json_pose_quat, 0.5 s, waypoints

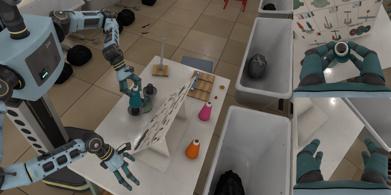R 542 -287 131, 64 -7 -77, 34 -87 36, 106, tips 18 -61 131, 19 61 131, -19 61 131, -19 -61 131. L 472 92 202, 57 -33 -75, -52 -86 -1, 26, tips 18 20 131, 19 -22 131, -19 -26 131, -19 25 131. Base. Camera 637 -592 942, -10 66 -74, 98 18 3
{"right": {"position": [0.542, -0.287, 0.131], "rotation": [0.117, 0.912, 0.228, 0.319], "gripper": 0.106, "thumb": [0.018, -0.061, 0.131], "index": [0.019, 0.061, 0.131], "middle": [-0.019, 0.061, 0.131], "ring": [-0.019, -0.061, 0.131]}, "left": {"position": [0.472, 0.092, 0.202], "rotation": [0.088, 0.901, -0.254, 0.341], "gripper": 0.026, "thumb": [0.018, 0.020, 0.131], "index": [0.019, -0.022, 0.131], "middle": [-0.019, -0.026, 0.131], "ring": [-0.019, 0.025, 0.131]}, "base": [0.000, 0.000, 0.000]}

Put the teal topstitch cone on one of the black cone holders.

{"left": {"position": [0.472, 0.092, 0.161], "gripper": 0.012, "thumb": [0.019, 0.008, 0.127], "index": [0.020, -0.004, 0.125], "middle": [-0.018, -0.005, 0.125], "ring": [-0.018, 0.006, 0.125]}}
